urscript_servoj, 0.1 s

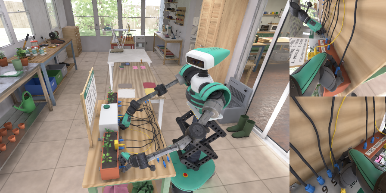R joints 67 0 -60 55 30 -64 -71, 674 25 38, 71 -39 -58, -4 80 -60, 2, tips 21 34 107, 19 57 108, 7 45 63, -10 43 56, -22 42 50. L joints 67 44 -50 36 112 -64 -134, 671 410 35, 64 4 -77, 1 100 5, 1, tips 22 -35 106, 19 -58 108, 6 -45 63, -10 -43 56, -22 -42 51. Torso joints 238. Base. Camera 640 1030 864, -14 -86 -49, -99 14 3
servoj([1.1628, -0.0028, -1.0385, 0.9671, 0.5289, -1.1123, -1.2398]) # right
rq_move(249) # right
set_thumb([0.021, 0.034, 0.107]) # right
set_index([0.019, 0.057, 0.108]) # right
set_middle([0.007, 0.045, 0.063]) # right
set_ring([-0.010, 0.043, 0.056]) # right
set_little([-0.022, 0.042, 0.050]) # right
servoj([1.1693, 0.7616, -0.8781, 0.6314, 1.9533, -1.1158, -2.3319]) # left
rq_move(251) # left
set_thumb([0.022, -0.035, 0.106]) # left
set_index([0.019, -0.058, 0.108]) # left
set_middle([0.006, -0.045, 0.063]) # left
set_ring([-0.010, -0.043, 0.056]) # left
set_little([-0.022, -0.042, 0.051]) # left
set_torso([0.238])
set_base([0.000, 0.000, 0.0000])

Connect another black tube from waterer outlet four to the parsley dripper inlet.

servoj([1.1067, 0.0716, -0.9315, 1.0178, 0.6747, -0.9948, -1.2978]) # right
rq_move(254) # right
set_thumb([0.021, 0.058, 0.091]) # right
set_index([0.023, 0.035, 0.092]) # right
servoj([1.1882, 0.8244, -1.0097, 0.8338, 1.7614, -0.9713, -2.1616]) # left
rq_move(253) # left
set_thumb([0.021, -0.058, 0.091]) # left
set_index([0.024, -0.035, 0.092]) # left
set_middle([0.006, -0.045, 0.062]) # left
set_little([-0.021, -0.042, 0.051]) # left
set_base([0.000, 0.000, 0.0001])
